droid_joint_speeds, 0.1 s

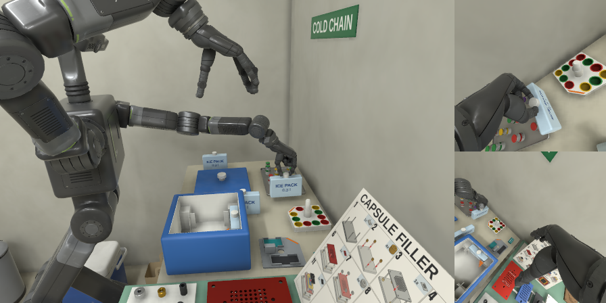R joints 4 132 31 105 121 -73 33, 379 -302 529, 0 0 -100, 100 0 0, 96, tips 15 -12 123, 21 106 124, 4 106 125, -13 107 122, -28 104 102. L joints 74 3 -68 45 46 -59 30, 680 9 127, 0 0 -100, -98 22 0, 10, tips 15 -28 124, 15 -61 125, 7 -44 68, -10 -40 60, -21 -40 54. Torso joints 329. Base. Camera 235 -920 628, 20 91 -36, 97 -24 -6

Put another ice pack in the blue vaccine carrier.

[0.00, 0.00, 0.00, 0.00, 0.00, 0.00, 0.00, 0.00, 0.000, 0.000, 0.000, 0.000, 0.000, 0.000, 0.000, 0.000, 0.000, 0.000, 0.000, 0.000, 0.000, 0.000, 0.000, 0.15, 0.31, -0.10, 0.98, 0.02, -0.56, 0.54, 1.00, 0.000, 0.000, 0.000, 0.000, 0.000, 0.000, 0.000, 0.000, 0.000, 0.000, 0.000, 0.000, 0.000, 0.000, 0.000, -0.001, 0.000, 0.000, 0.00]
